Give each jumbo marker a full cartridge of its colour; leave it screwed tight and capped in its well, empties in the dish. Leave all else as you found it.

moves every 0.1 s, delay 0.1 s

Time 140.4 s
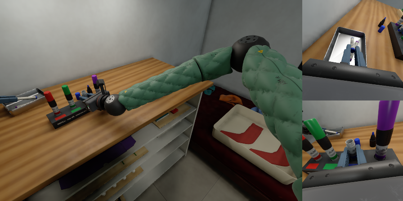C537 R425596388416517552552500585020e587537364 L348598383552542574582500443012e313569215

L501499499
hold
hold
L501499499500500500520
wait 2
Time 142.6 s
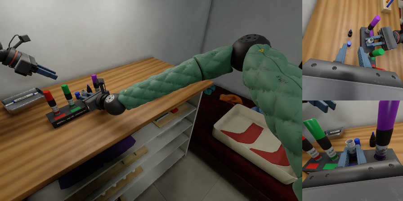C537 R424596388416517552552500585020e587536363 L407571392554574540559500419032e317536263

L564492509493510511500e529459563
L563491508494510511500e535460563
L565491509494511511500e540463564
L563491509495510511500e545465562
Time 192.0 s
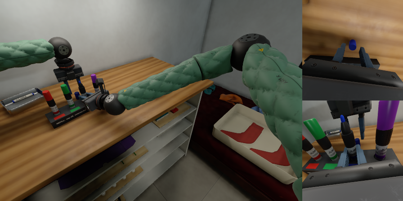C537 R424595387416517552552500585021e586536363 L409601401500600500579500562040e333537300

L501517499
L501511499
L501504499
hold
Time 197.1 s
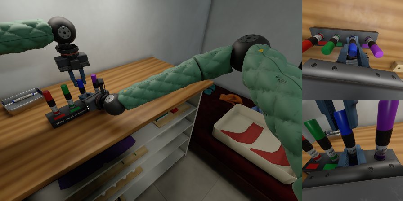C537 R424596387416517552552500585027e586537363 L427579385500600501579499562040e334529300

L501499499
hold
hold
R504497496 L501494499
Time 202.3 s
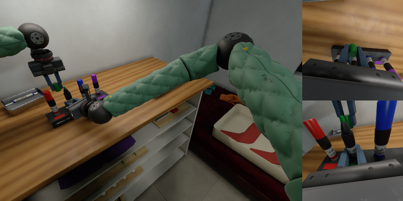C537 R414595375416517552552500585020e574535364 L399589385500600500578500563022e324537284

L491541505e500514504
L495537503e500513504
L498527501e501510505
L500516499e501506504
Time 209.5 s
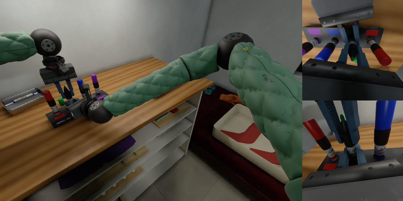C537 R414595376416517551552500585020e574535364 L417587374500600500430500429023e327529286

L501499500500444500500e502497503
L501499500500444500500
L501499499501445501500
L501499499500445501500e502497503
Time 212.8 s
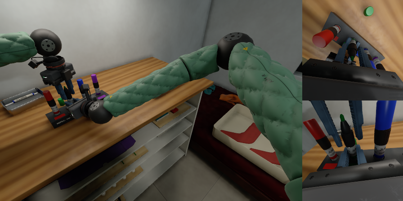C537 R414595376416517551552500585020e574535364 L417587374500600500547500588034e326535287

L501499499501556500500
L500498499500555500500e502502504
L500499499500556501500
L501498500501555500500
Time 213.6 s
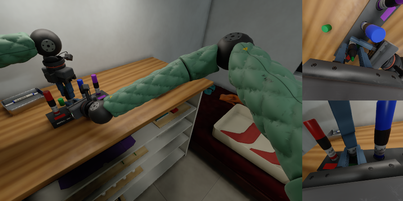C537 R414596376416517551552500585020e574535364 L417587374500600500586500449034e326537287

L501498499500516500500
hold
hold
L501498499500498500466
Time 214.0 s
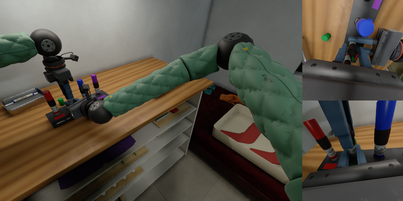C537 R414595376416517551552500585020e574535364 L417587374500600500577500437034e326537287

L501498498500492500500
L501498498501474500500
L501498499501456501500e501498502
L501498499500447500500
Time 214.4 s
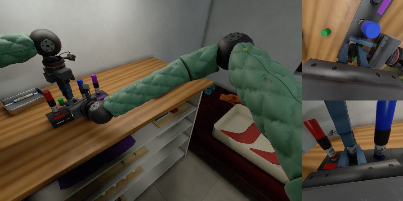C537 R414595376416517551552500585020e574535364 L417587374500600500595500468024e326537287

L501498499500445500500
L501498499500443500500e502498503
L501498499500443500500
L501498499500444501500
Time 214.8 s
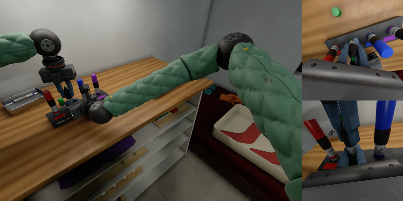C537 R414595376416517551552500585020e574535364 L417587374500600500588500547023e326535287

L501498499500445501500e502498504
L501499499500444500500
L501498499500445500500e502497503
L501498499500445500500
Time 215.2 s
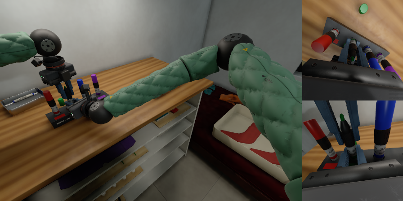C537 R414596376416517551552500585020e574536364 L417587374500600500537500593023e326535287

L501498499500444500500e502495502
L501499499500444500500
L501498499499445500500
L501498499499444500500e502499504
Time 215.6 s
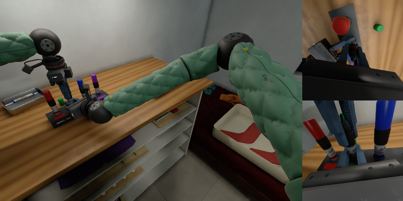C537 R414595376416517551552500585020e574535364 L417587374500600500458500591023e326533286

L501498499500443500500
L502498499500444500500e502497503
L502499499500445500500
L501498499500445500500e502497503
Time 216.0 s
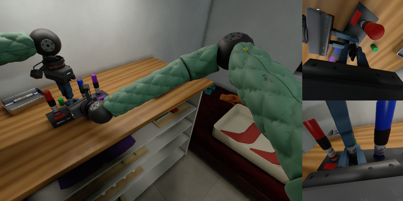C537 R414595376416517551552500585020e574535364 L417587374500600500402500521023e326531286

L501498499500445500500
L501498499500444500500e502497503
L501499499500445500500
L501498499500445500500e502498503
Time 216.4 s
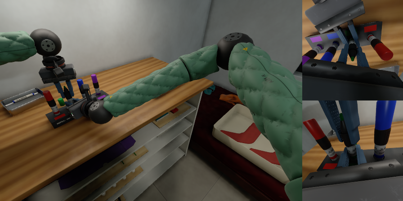C537 R414596376416517551552500585020e574535364 L417587374500600500418500443023e326530286

L501498499500445500500
L501498499500444500500e502496502
L501499499500445500500
L501498499500443500500e502495502
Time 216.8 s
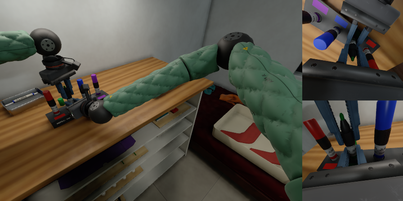C537 R414595376416517551552500585020e574535364 L417586374500600500474500403023e327529286

L501498499500444500500
L501499499500454500500
L501499499500476500500
hold
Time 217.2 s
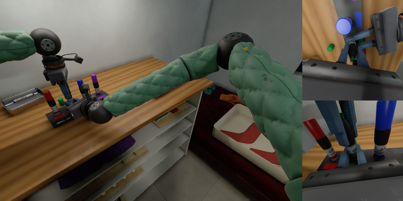C537 R414595376416517551552500585020e574535364 L417586374500600500544500410023e327527285

hold
L501499499500502500510
L501499499500507500500
L501499499501525500500e501502503
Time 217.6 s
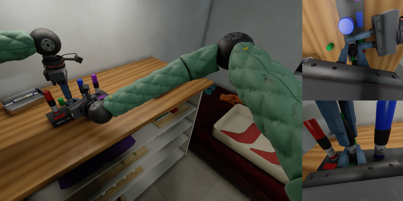C537 R414595376416517552552500585020e574535364 L417587374500600500541500409032e327527285

L501498499501544500500
L501498499500554500500e501504504
L501498499500555501500
L501498499500556500500e501504504
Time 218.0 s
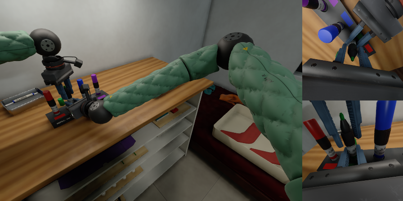C537 R414595376416517552552500585020e574535364 L417587374500600500472500404033e327528286

L501498499500556500500
L501498499500555500500e501506505
L501499499500556500500
L501498499500556500500e501503504
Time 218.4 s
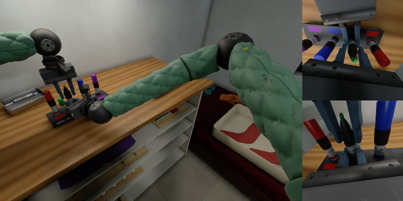C537 R414595376416517551552500585020e574535364 L417587374500600500416500446033e326530286

L501499499500556500500
L501498499500556500500
L501499499500555500500e501505504
L501498499500555500500
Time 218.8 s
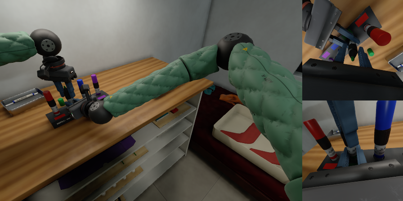C537 R414596376416517551552500585020e574535364 L417587374500600500403500525033e326532286

L501498499500555500500e501502503
L501498499500555500500
L501498499501555500500
L501499499501556500500e501506504
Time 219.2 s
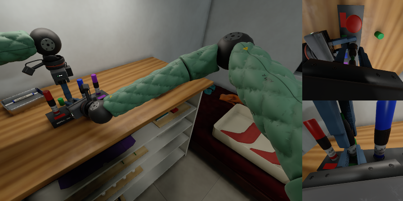C537 R414595376416517551552500585020e574535364 L417586374500600499451501587033e326532286

L500498499500555500500
L501498499500556500500e502501504
L501499499500556500500
L501498499501556500500
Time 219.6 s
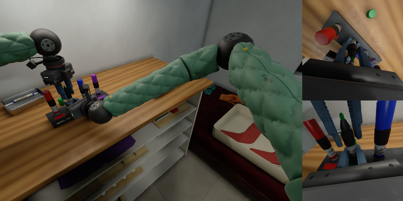C537 R414595376416517551552500585020e574535364 L417586374500600500540500592033e326534287

L501498499500555500500e501504504
L501498499500556500500
L501498499501555500500
L501499499501555500500e501504503
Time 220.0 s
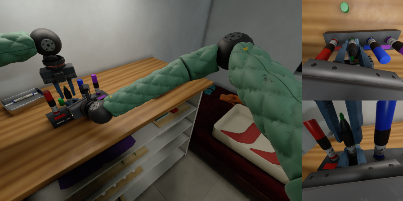C537 R414596376416517551552500585020e574535364 L417587374500600500594500535033e326536287

L501498499500556500500
L501497499500556500500
L501499499500556500500e501503503
L501499499501546500500
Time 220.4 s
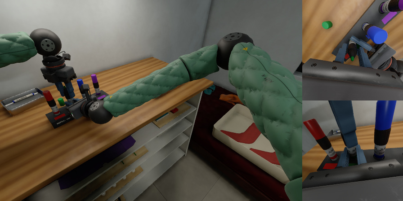C537 R414596376416517551552500585020e574535364 L417587374500600500590500456033e326537287

L501498499501524500500
L501498499500507500500
hold
hold
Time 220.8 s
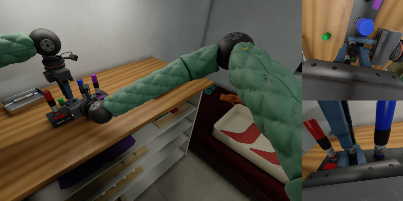C537 R414595376416517552552500585020e574535364 L417587374500600500578500438033e326537287

L501498499500498500466
L500498499500493500500
L500498499500475501500
L501498499500456501500e502499504
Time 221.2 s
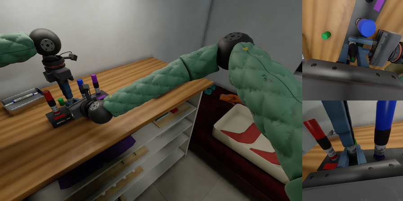C537 R414595376416517551552500585020e574535364 L417587374500600500583500445024e325537287

L501498499500446500500
L501498499500444500500e502497503
L501498499500444500500
L501498499500445501500e502496503
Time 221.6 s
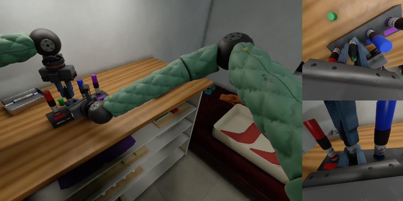C537 R414596376416517551552500585020e574535364 L417587374500600500596500528024e326536287

L501499499500444500500
L501498499500445500500
L501498499500445500500e502497503
L501498499500445500500
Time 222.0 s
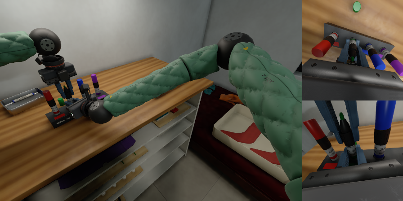C537 R414595376416517551552500585020e574535364 L417586374500600500545500589024e326534286

L501498499499445500500
L501499499499445500500e502499504
L501498499500445500500
L502498499500444500500e502496503
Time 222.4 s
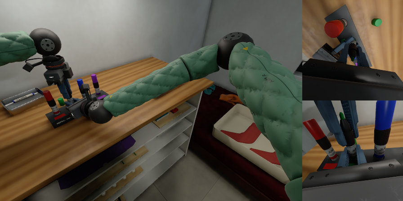C537 R414596376416517551552500585020e574535364 L417587374500600500467500594024e326533286

L502499499500444500500
L501498499500444500500e502498503
L501498500500444499500
L501498500500444499500e502497502
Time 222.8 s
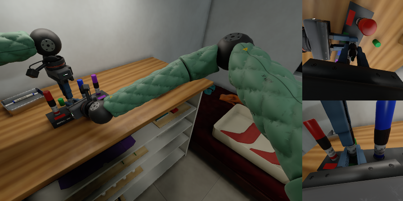C537 R414596376416517551552500585020e574535364 L417586374500600500408500540024e326532286

L501498499500445500500
L502498499500444500500
L502499500500445500500e502498504
L501499500500444500500
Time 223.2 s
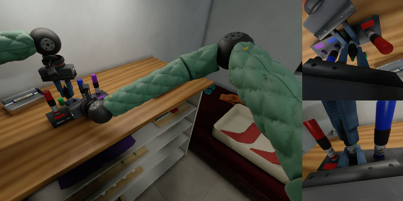C537 R414595376416517551552500585020e574535364 L417586374500600500404500471024e326531286

L501498500501444500500e502495502
L501498499501445500500
L501498499501444500500
L501499499500444500500e502497503
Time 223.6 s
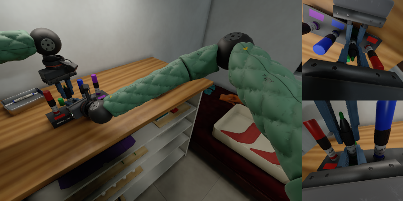C537 R414595376416517551552500585020e574535364 L417586374500600500464500407024e326529286

L501499500500445500500
L501498499500444500500e502495502
L501499499501455500500
L501499499501475500500
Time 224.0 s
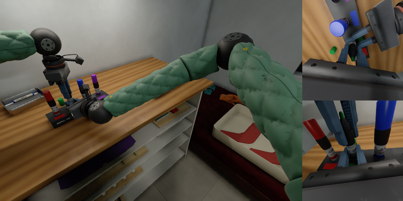C537 R414596376416517551552500585020e574535364 L417586374500600500532500405024e327527286

hold
hold
L501499499500502500510
L501499499500508500500
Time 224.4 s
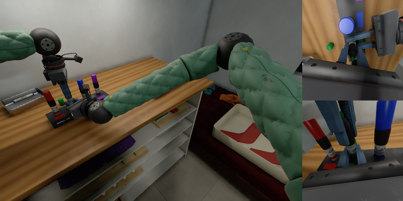C537 R414596376416517551552500585020e574535364 L417586374500600500544500410024e327527285

L501499499500526500500
L501498499500544500500e501503504
L501498499500554500500
L501497499501555500500
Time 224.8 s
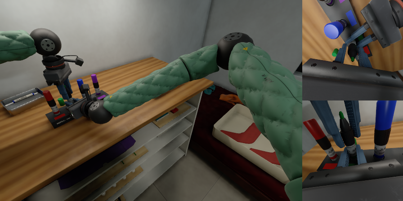C537 R414596376416517552552500585020e574535364 L417586374500600500490500401034e327528286

L501498499501555500500e501506504
L501499499500556500500
L501498499500555500500e502504505
L501498499500556500500
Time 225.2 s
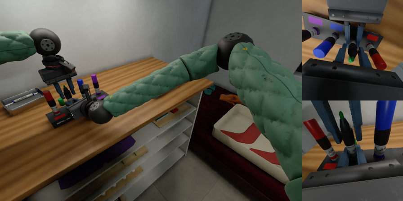C537 R414596376416517551552500585020e574535364 L417587374501600500421500439034e326530286

L501498499500555500500e501504504
L501499499500556501500
L501498499500544500500
L501498499500522500500e501501503
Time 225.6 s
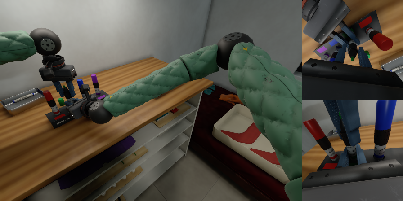C537 R414596376416517551552500585020e574535364 L417586374500600500401500510034e326532286

hold
hold
hold
L501499499500498500466
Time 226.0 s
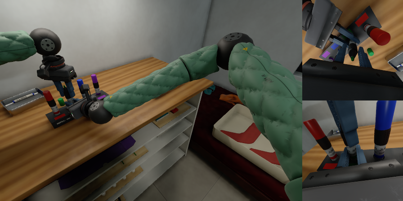C537 R414596376416517552552500585020e574535364 L417586374500600500401500515034e326531286

L501499499500493500500
L501498499500475500500
L501497499500455500500e502498503
L501497499500445501500
